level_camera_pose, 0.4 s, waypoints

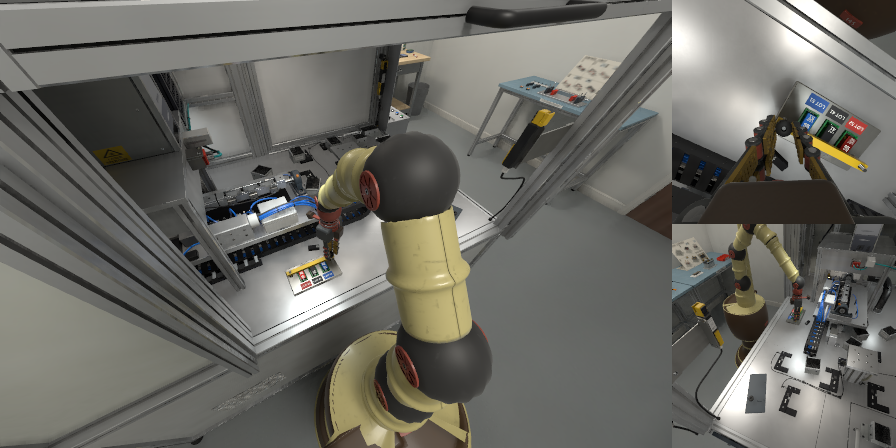R -20 732 492, 0 100 -1, -52 -1 -85, 26. Base. Camera 802, 0 75 66, 100 0 0
R495683373500600499448499415026 B500500500

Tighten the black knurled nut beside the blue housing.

R495683373501600499415500448000
